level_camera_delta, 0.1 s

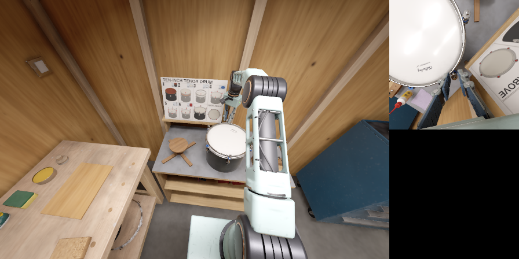R 222 569 663, 0 100 0, -75 0 66, 23. Base. Camera 809, 0 71 70, 100 0 0

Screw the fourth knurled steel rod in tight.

R500500501500441500500
